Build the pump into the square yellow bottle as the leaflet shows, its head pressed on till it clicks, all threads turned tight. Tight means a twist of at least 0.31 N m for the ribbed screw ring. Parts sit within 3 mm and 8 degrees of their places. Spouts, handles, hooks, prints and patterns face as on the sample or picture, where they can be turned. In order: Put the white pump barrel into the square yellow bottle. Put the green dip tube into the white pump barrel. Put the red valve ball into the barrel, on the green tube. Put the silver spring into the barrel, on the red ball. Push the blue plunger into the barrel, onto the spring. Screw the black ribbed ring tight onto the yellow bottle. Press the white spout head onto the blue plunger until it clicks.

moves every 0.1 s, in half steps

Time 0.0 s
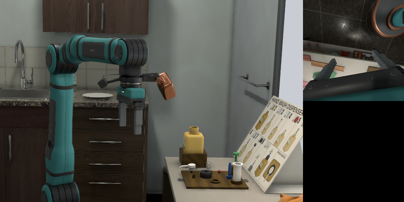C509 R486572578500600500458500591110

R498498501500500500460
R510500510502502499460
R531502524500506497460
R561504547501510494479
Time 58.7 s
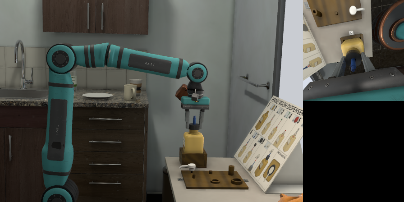C509 R548597701500600500400500501045

R498504501499664498500
R498504501499664498500
R498504501499664498500
R497504500499664498500
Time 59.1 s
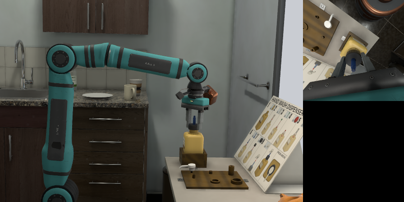C509 R548597701500600500434500575045

R497502500499664498500
R497502500499664498500
R499502498500664500500
R500502500498664501500
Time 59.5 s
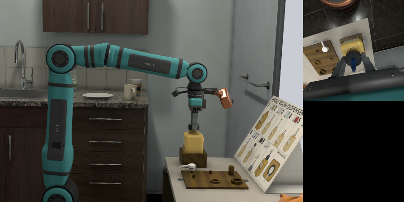C509 R548597701500600500511500599045

R499502498498664501500
R497502500498664501500
R497502500497664500500
R497502500498664501500
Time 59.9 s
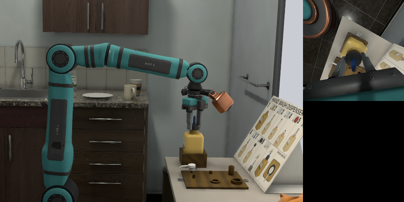C509 R548597701500600500581500558045

R497502500498662501500
R497500500500662500500
R497500500498664501500
R497500500500664500500
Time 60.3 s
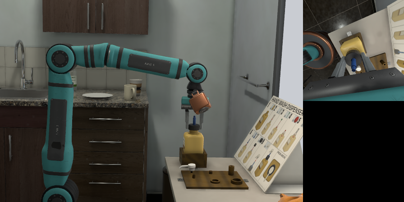C509 R548597701500600500598500479045

R497500500500664500500
R497500500500664500500
R498500501500656500500
R497500502501616502500
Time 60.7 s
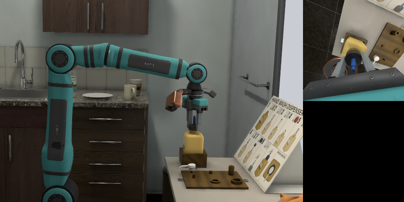C509 R548597701501600500549499413045

R497500502501570502500
hold
hold
hold
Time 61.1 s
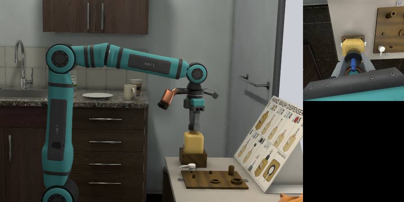C509 R548597701500600500521500402045

hold
hold
R498498501500498500510
R498498501500490500508
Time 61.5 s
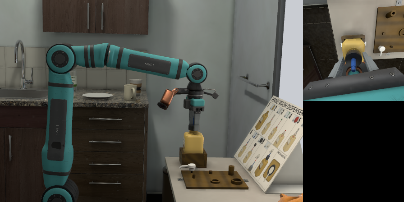C509 R548597701500600500521500402055

R497496500500452500500
R497496500500408500500
R497496500501370502500
R497496500500350500500
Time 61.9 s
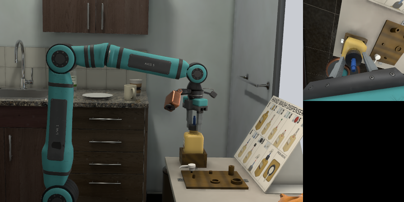C509 R548597701500600500561500421053

R498498501500342500500
R498498501500340500500
R498498501500338500500
R498498501502338499500
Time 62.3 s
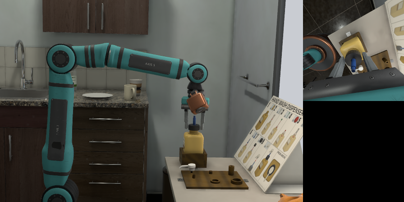C509 R548597701499600500600501491053

R497496500502338499500
R497496500502338499500
R497496500502338499500
R498498501502338499500
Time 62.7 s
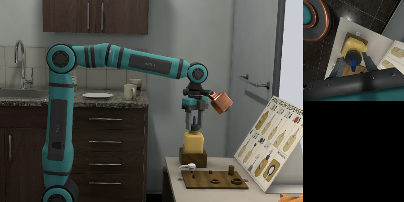C509 R548597701499600500573500568053

R498498501502338499500
R497498502502338499500
R496498501502340499500
R496498501502340499500
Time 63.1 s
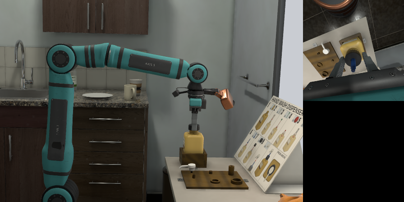C509 R548597701499600500498500600053

R497498500502340499500
R498498501502338499500
R498498501502338499500
R497496500500338500500
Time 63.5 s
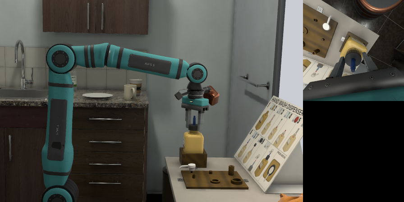C509 R548597701500600500425500566053

R497496500500338500500
R497496500500338500500
R498498501501338502500
R498498501501340502500
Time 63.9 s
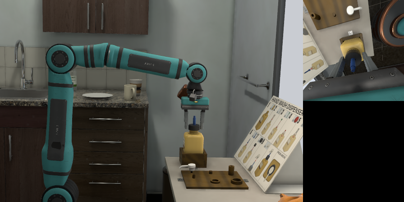C509 R548597701500600500401500488053

R498498501501340502500
R497498500500340500500
R497498500500338500500
R497498500500346500500
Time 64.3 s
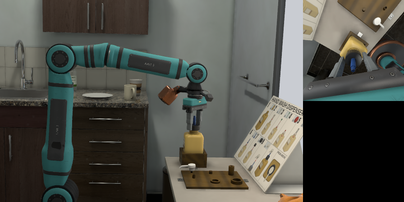C509 R548597701500600500442500418053

R498498501500384500500
hold
hold
hold
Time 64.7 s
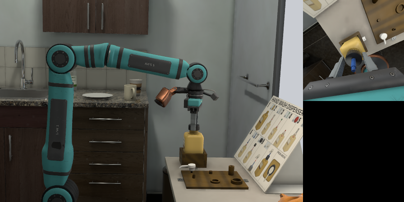C509 R548597701500600500479500402053

hold
hold
R497496500500500500481
hold
hold
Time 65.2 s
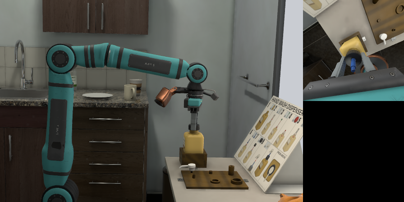C509 R548597701500600500479500402045

hold
R497498500500506500500
R497498500500546500500
R497498500500592500500
R498498501498630501500
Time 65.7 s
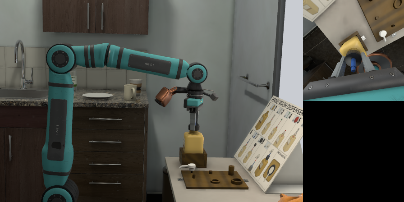C509 R548597701500600501463501407045

R498498501498650501500
R498498501498658501500
R497498500500660500500
R496500501500662500500
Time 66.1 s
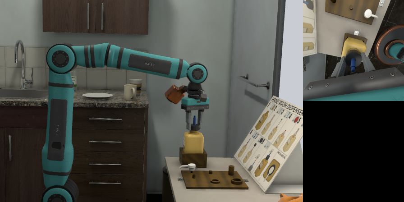C509 R548597701500600500408500461045

R496500501500662500500
R496500501500662500500
R497500500498660501500
R497500500500660500500
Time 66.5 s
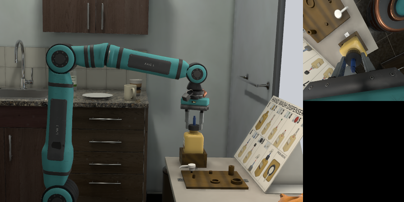C509 R548597701501600500409501542045

R497500500501662502500
R496500501500662500500
R496500501500662500500
R497500502500662500500
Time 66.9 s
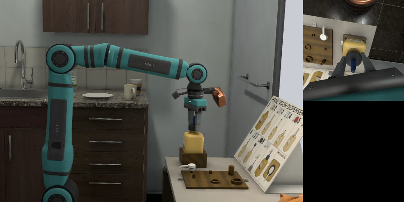C509 R548597701501600500470500595045

R497500502501662502500
R498500501501662502500
R498500501501662502500
R498500501501662502500
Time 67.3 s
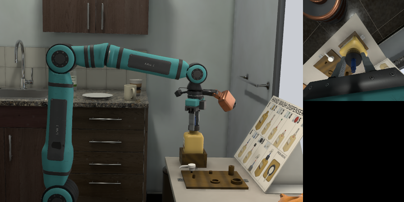C509 R548597701500600500551500586045

R498500501500662500500
R498500501500660500500
R498500501500660500500
R498500501502662499500
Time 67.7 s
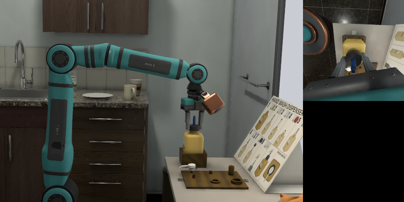C509 R548598701500600499598500520045

R498500501502662499500
R498500501500662500500
R498500501500662500500
R498500501500662500500
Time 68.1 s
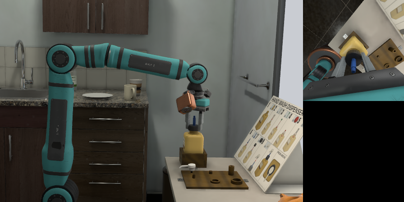C509 R548598701500600500580500440045

R498500501499654498500
R498500501499614498500
R498500501499570498500
hold
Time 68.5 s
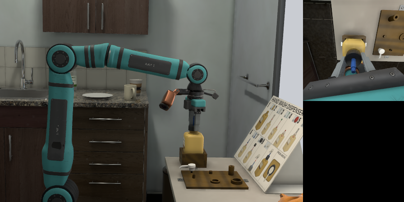C509 R548598701500600500526500403045

R497500500
hold
hold
R497500500500498500510
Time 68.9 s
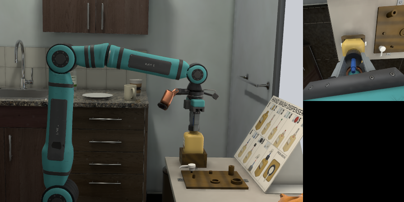C509 R548598701500600500520500402045

R498498501500490500508
R498496501500452500500
R498496501500408500500
R497496500500370500500
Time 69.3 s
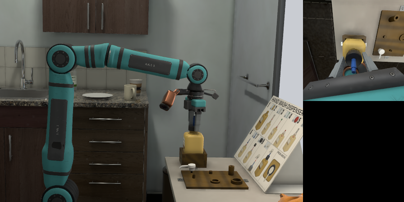C509 R548598701500600500537500407053

R497498500500352500500
R497498500500344497500
R497498500500342497500
R498498501500340497500
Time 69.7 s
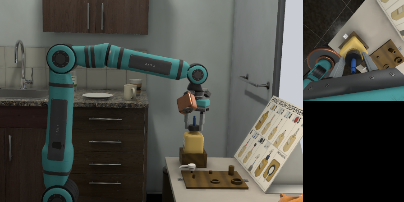C509 R548598701500600500592500460053

R498496501500340500500
R498496501500340500500
R497496500500340500500
R497498500502340499500
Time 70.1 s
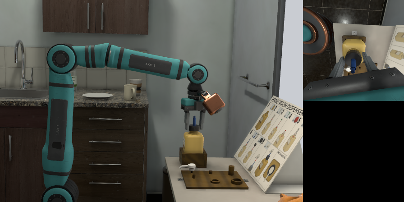C509 R548598701499600500591501540053

R497498500502340499500
R497498500502340499500
R497498500502340499500
R496498501502340499500
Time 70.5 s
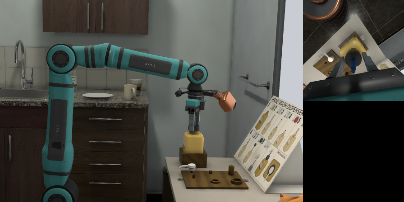C509 R548598701500600500532500595053

R498498501502340499500
R498496501502340499500
R498496501502340499500
R497496500500340500500
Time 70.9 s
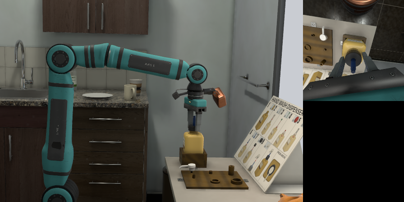C509 R548598701500600500451500587053

R497498500500340500500
R497498500500342500500
R498498501501342502500
R498498501501340502500
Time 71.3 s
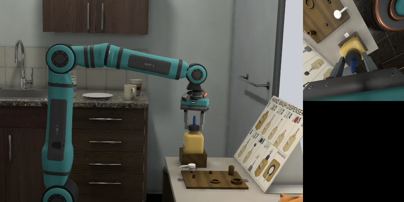C509 R548598701500600500403501524053

R498498501501348502500
R498498501500386500500
R497498500500432500500
hold
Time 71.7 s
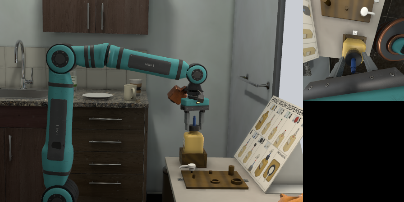C509 R548598701500600500409500458053

hold
hold
hold
R498496501500500500481
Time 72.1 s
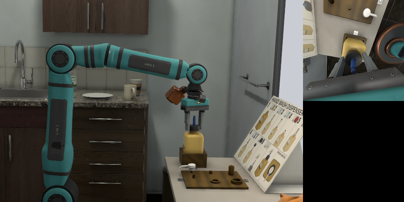C509 R548598701500600500411500454053

hold
hold
hold
R497498500500508500500
R497498500500544500500
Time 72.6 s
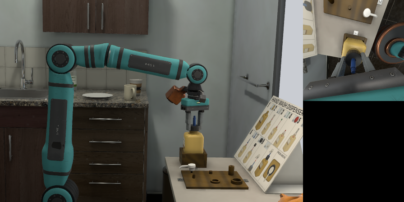C509 R548598701500600500411500455045

R497498500500588500500
R497498500500626500500
R498498501500646500500
R498498501500652500500
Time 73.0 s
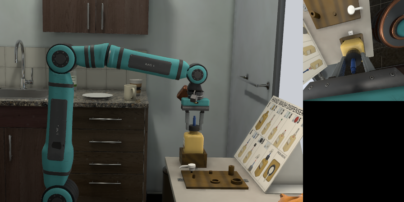C509 R548598701500600500400500505045

R497500502500654500500
R496500501500656500500
R496500501500656500500
R496500501500656500500
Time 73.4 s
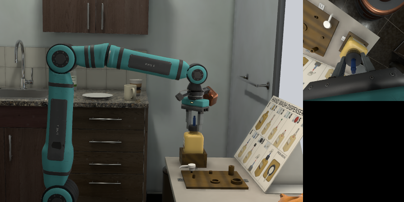C509 R548598701500600500434500576045

R498500501500656500500
R498500501500656500500
R498500501500656500500
R498500501500656500500
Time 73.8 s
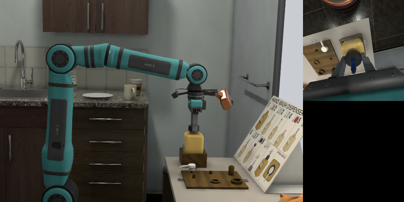C509 R548598701500600500509500600045

R497500502500656500500
R497500502500656500500
R497500502500648500500
R498500501500610500500
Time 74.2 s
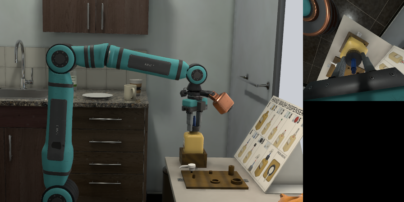C509 R548598701501600500578499563045

R497500502501570502500
hold
hold
hold
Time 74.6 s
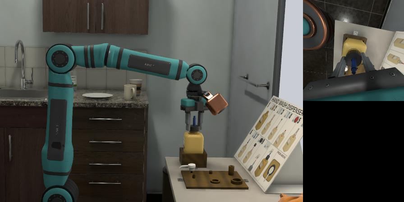C509 R548598701500600500591500542045

hold
hold
R498500501500510500510
hold
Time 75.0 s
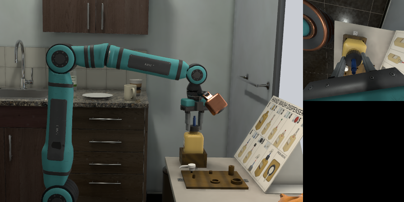C509 R548598701500600500592500540055

hold
R497498500
hold
hold
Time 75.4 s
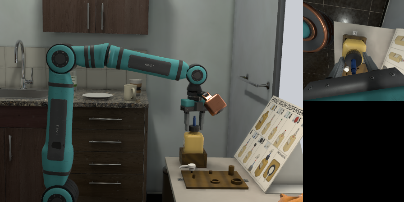C509 R548599701500600500593500537055

R497472500500492500500
R497444500500482500500
R498408501499470498500
R496388498499458498500
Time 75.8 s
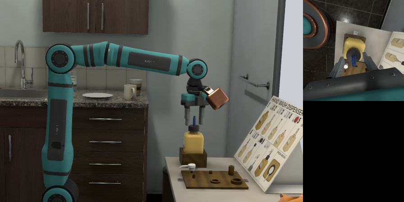C509 R548591701501600500589500545055

R496384488499452498500
R494398472499448498500
R491444452499446498500
R488492434498446497500
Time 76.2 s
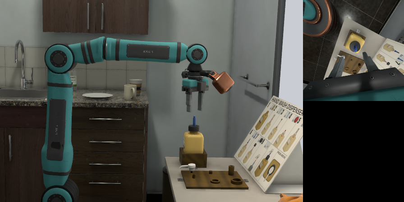C509 R548577696501600499574499568055

R486532425498446497500
R485554424499446496500
R487566427499446496500
R487572430500446497500
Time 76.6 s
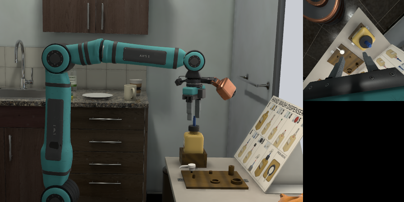C509 R546585685503600500552499585055

R488578431500446497500
R488580431500446497500
R488586431499444496500
R487590430499446496500
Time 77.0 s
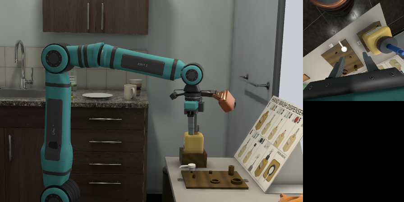C509 R545598675505600501526498597055

R487598432499448496500
R489600438500452497500
R490592450499462498500
R493578465499474498500
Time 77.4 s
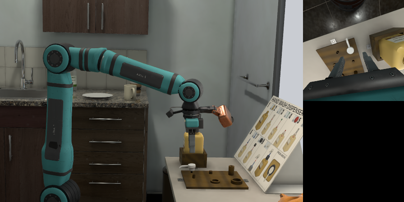C509 R543611666506600502504498600055

R496556478499486498500
R497538490
hold
hold
